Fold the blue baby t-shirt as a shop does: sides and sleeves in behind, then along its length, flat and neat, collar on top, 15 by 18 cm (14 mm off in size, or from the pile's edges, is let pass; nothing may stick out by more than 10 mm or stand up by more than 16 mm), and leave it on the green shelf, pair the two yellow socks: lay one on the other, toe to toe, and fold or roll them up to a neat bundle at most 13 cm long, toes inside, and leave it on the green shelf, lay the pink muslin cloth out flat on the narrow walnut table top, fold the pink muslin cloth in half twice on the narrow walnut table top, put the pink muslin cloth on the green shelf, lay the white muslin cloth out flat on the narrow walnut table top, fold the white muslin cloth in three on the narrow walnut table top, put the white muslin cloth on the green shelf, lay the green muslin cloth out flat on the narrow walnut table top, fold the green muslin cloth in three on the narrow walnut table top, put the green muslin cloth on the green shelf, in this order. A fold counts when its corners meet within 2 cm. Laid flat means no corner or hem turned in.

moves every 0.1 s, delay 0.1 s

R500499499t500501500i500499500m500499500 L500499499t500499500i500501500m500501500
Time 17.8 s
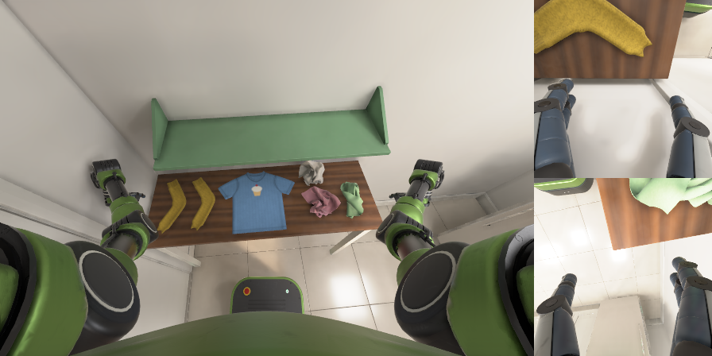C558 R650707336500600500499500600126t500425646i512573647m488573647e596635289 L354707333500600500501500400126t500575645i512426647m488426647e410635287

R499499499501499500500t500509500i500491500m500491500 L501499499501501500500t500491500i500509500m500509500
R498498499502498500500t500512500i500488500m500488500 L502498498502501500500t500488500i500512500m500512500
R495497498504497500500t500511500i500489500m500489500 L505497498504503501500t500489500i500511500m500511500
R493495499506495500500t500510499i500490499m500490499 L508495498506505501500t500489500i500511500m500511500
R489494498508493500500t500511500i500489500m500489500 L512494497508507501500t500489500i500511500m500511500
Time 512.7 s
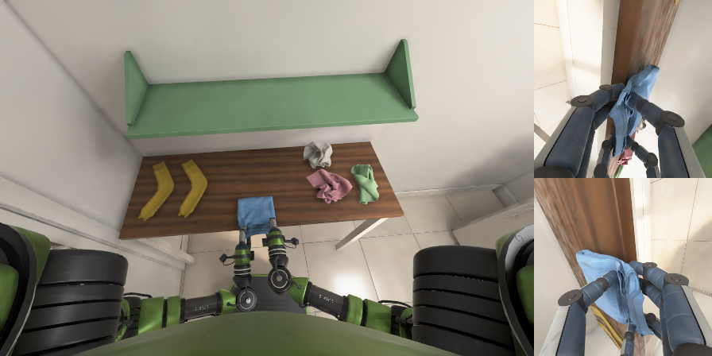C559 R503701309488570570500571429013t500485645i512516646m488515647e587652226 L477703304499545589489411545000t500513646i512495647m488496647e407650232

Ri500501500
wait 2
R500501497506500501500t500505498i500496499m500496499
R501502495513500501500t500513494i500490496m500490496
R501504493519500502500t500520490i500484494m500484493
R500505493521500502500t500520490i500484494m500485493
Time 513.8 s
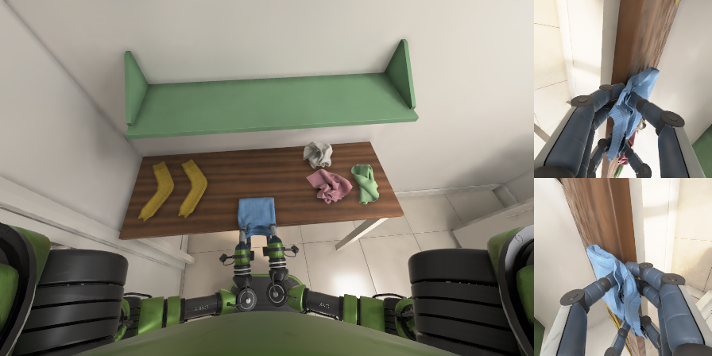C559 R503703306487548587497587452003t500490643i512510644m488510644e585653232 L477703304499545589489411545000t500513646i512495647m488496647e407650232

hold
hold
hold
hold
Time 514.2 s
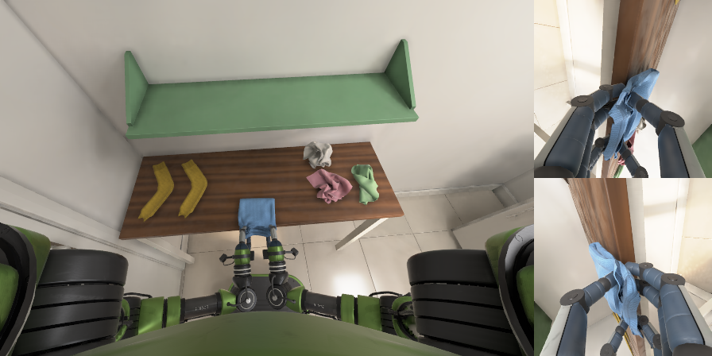C559 R503703306486545588496589454003t500490643i512510644m488510644e584653233 L477703304499545589489411545000t500513646i512495647m488496647e407650233

R500500500498500499500 L500499500498500500500
R501497500497500499500 L500496500497500500500
R501494501495500499500 L500492500495500500500
R501490502492500499500 L500489500493500500500
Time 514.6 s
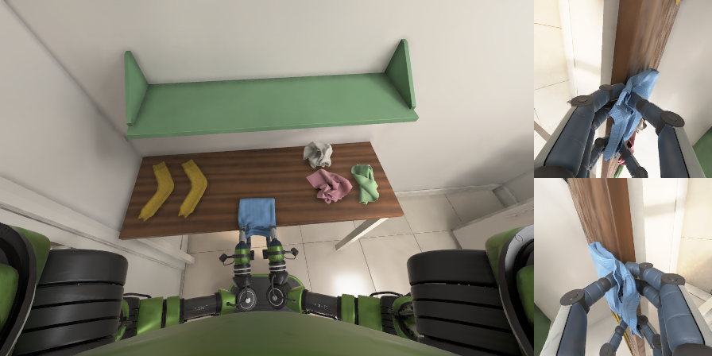C559 R503702306487547587497588452003t500490643i512510644m488510644e585653233 L477702304499547588489412547000t500513646i512495647m488496646e406650232

R500485503490500499500 L500484501490500499500t500473486
R500481503487500499500m500487495 L500480501488500499500
R499477504486500499500i500488495 L500475502486500499500
R500474506484499499500 L500472503485501499500
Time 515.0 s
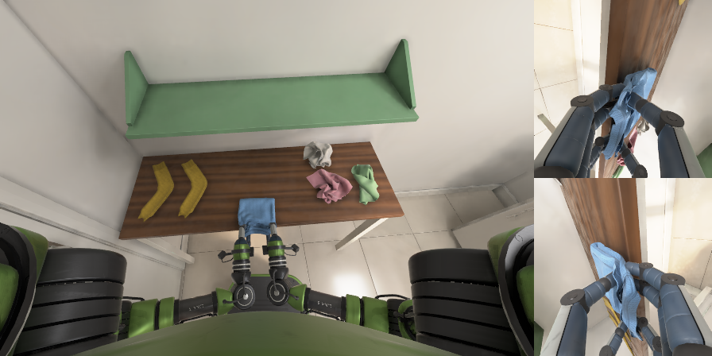C559 R503698307488558581498581442002t500490643i512510644m488510644e588652230 L477697304499558582489419557000t500512646i512495647m488497646e402648229

R499472508485499499500 L500471506485501499500
R499471511486499499500 L500470508486501499500
R499471513487499499500 L500470512486501499500
R499472516487499499500t500518491 L499470516487501499500
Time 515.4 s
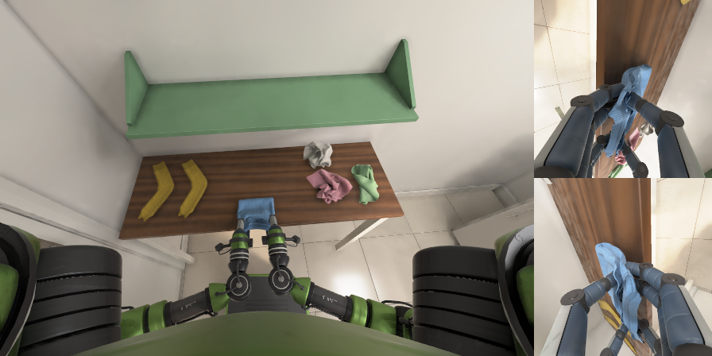C559 R503689310488571570499570429002t500491643i512510644m488510645e588651225 L477688306500571571488430570000t500512646i512495647m488497646e401646221

R499473518487499499500 L499471519487501499500
R498474520487499499500 L498472521487501499500
R498475522487500499500m500486494 L498473522487500498500
R498478523487500499500 L498475524487500498500
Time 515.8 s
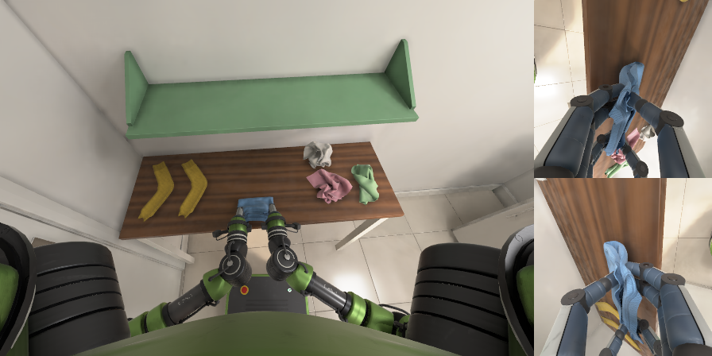C559 R502681315488580558501559419002t500491643i512510645m488510645e581653222 L476680312501581559488441580000t500512646i512495647m488497646e409648213

R497480524486499499500 L498478525487501498500
R497482525486499499500i500487494 L497480527487501499500
R497482526486499498500 L497481528486501499500
R497482526486499498500 L496481529486501499500
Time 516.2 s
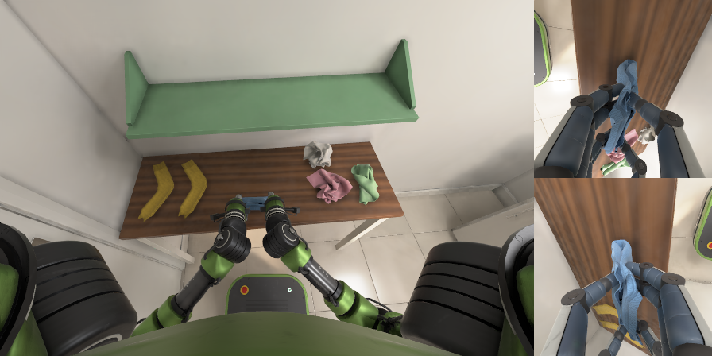C559 R501675324489589544502544410002t500491643i512511645m488510645e569656225 L476673321503589545487456589000t500511646i512495648m488497646e423652214

R497481526487499498500 L497480528487501499500
R497481524488499499500 L497479526488501499500
R498480521490499499500 L498479522490501500500
R499480518492500499500 L498479518492501500500
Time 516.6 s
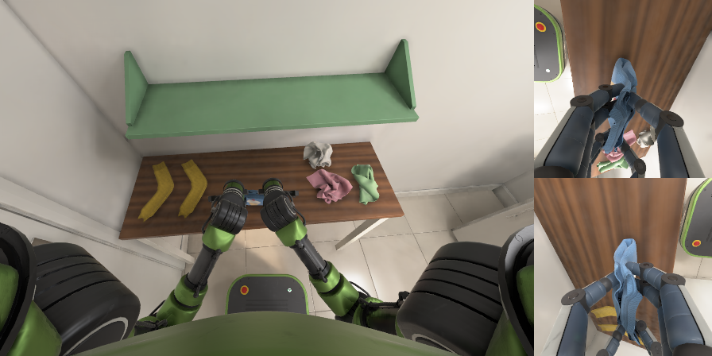C559 R501670331490594533503533406002t500491643i512511645m488511645e557658235 L475668328504594534487467594000t500511646i512494648m488496646e436657225

R499481514494500499500 L499481514494501500500
R499484511495500500500 L499484511495500500500
R500487507496500500500 L499487508496500500500
R500491505 L500491505
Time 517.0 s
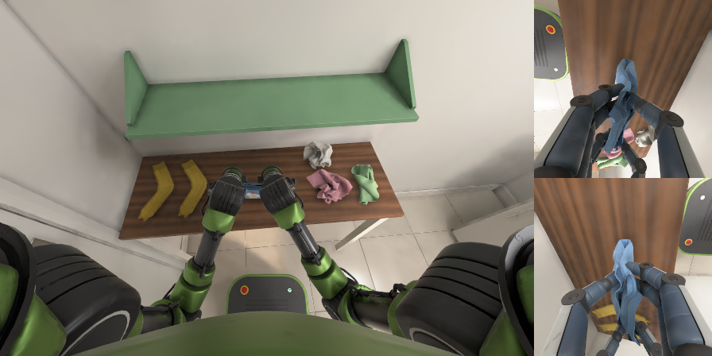C559 R500665335491596527503527404002t500492643i512511645m488511645e551658242 L474663332504596528488473596000t500511646i512494648m488496646e441658233

R500494503 L500494503
R500497501
hold
hold
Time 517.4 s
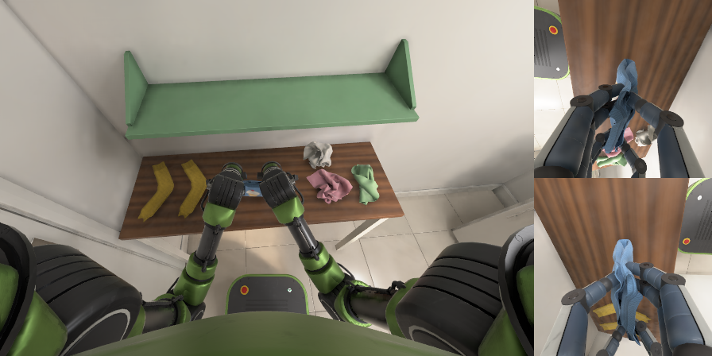C559 R500664335491596525504526403002t500492643i512511645m488511645e550658244 L474661333504596527488474596000t500511646i512494648m488496646e442658236

hold
hold
hold
R500499498
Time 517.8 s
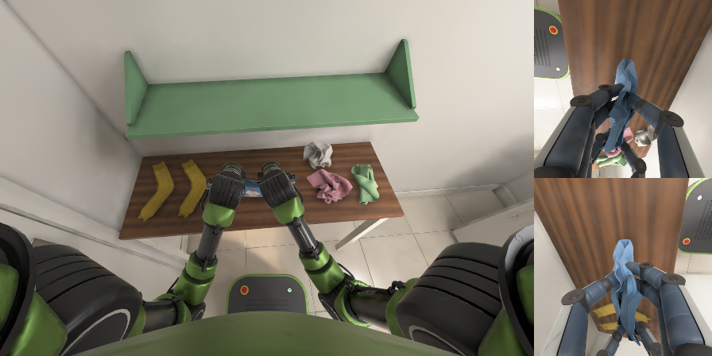C559 R500664336491596526503526403002t500492643i512511645m488511645e550658244 L474661333504596527488474596000t500511646i512494648m488496646e443658236

hold
hold
hold
hold
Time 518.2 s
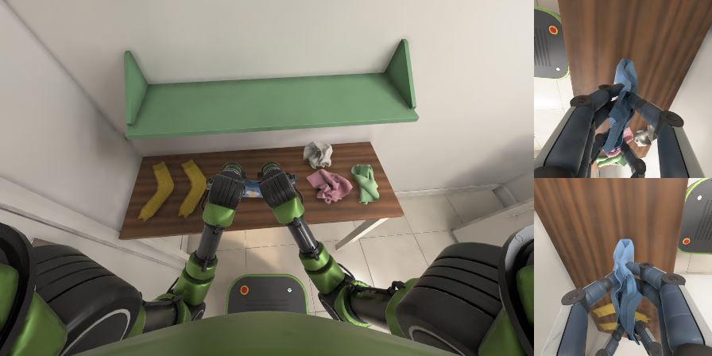C559 R500664335491596526503526403002t500492643i512511645m488511645e550658244 L474661333504596527488474596000t500511646i512494648m488496646e443658236

hold
hold
hold
hold
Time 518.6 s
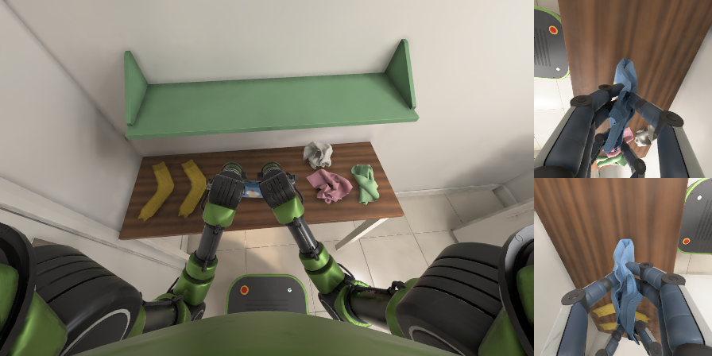C559 R500664335491596526503526403002t500492643i512511645m488511645e550658244 L474661333504596527488474596000t500511646i512494648m488496646e443658236

hold
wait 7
R500497499 L500497499
R500493499e499493501 L500493499e500493500
R500487499e500487501 L500487499e500487500
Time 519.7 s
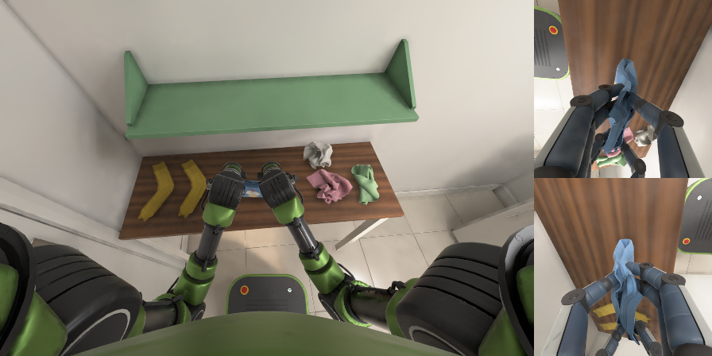C559 R500663335491596526503526403002t500492643i512511645m488511645e550658244 L474661333504596527488474596000t500511646i512494648m488496646e443658236

R500480499e500479500 L500480499e500479500
R501474499e499475501 L500475498e500475501
R501468499e498473503 L500468498e502473503
R501467499e498472503 L501467499e502473504
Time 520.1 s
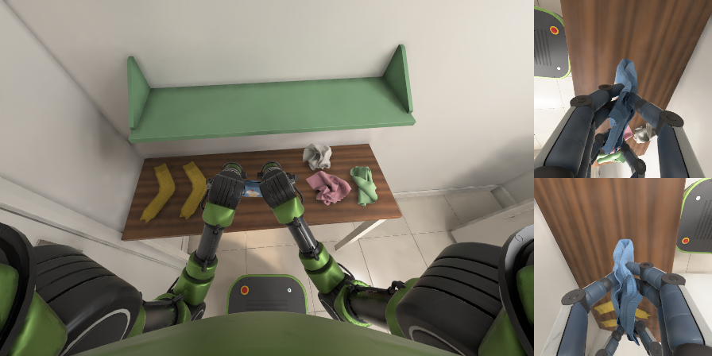C559 R505659337491596525504526403002t500492643i512511645m488511645e555652247 L479657335504596527488474596000t500511646i512494648m488496646e448653238

R500469499e498472502 L501468499e502472503
R500471499e499472501 L501471499e501472502
R500471499e499472501 L500471499e501472501
R500471499e499472501 L500471499e501472501
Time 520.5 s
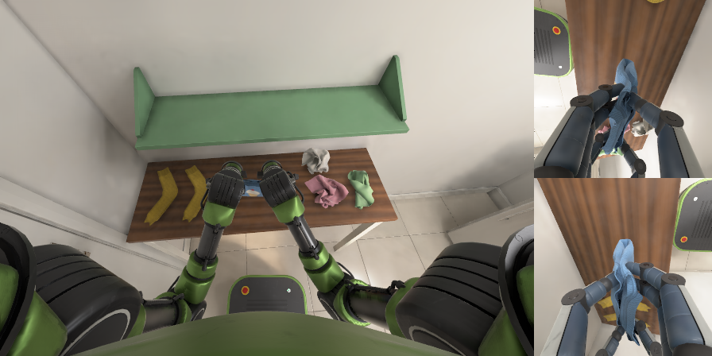C558 R499659339491596525503526403002t500492643i512511645m488511645e549654249 L473657337504596527488474596000t500511646i512494648m488496646e442654241

R500472499e499472501 L500471499e500472501
R500473499e500472500 L500473499e500472500
R500472499e500472501 L500472499e500472500
R501472499e500472500 L500473499e500472500
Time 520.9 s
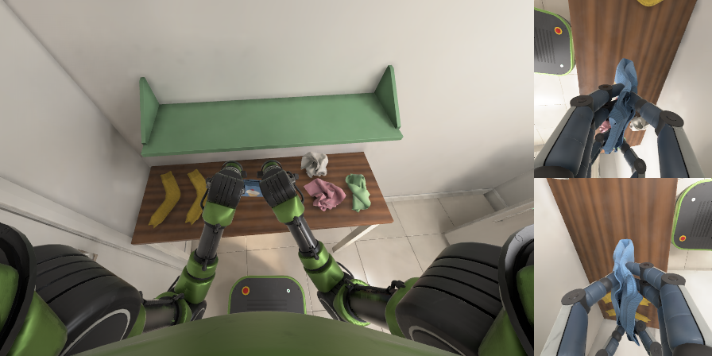C558 R500657343491596525504526403002t500492643i512511645m488511645e550652253 L474655341504596527488474596000t500511646i512494648m488496646e443652244

R501471499e499472501 L500471499e500472501
R500472499e500472501 L500472499e500472500
R500472499e500472501 L500472499e500472500
R500472499e500472501 L500472499e500472500
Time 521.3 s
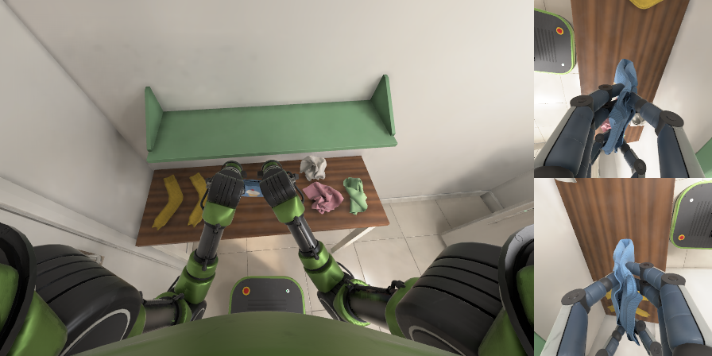C558 R502659342491596525504526403002t500492643i512511645m488511645e552653252 L476656340504596527488474596000t500511646i512494648m488496646e445654243

R500472499e500472500 L500472499e500472500
R500472499e500472501 L500471499e500472501
R500472499e500472501 L500472498e500472501
R501472499e500472501 L500472498e500472501
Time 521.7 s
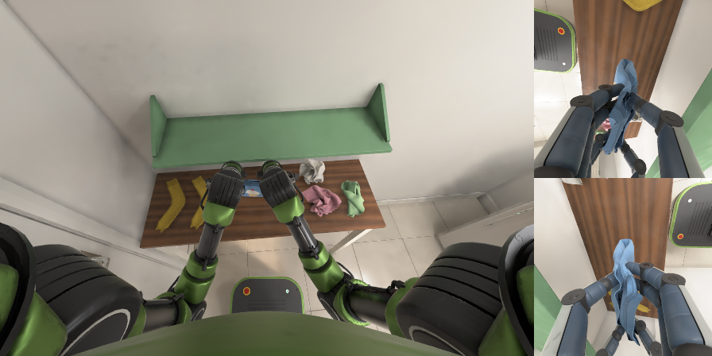C559 R505662338491596526503526403002t500492643i512511645m488511645e554656247 L479659336505596527489474596000t500511646i512494648m488496646e447657239

R501472499e500472501 L501472498e500472501
R501473498e500472500 L501473499e500472500
R500476498e501472498 L500476499e499472498
R500482498e502476498 L500482499e499476497
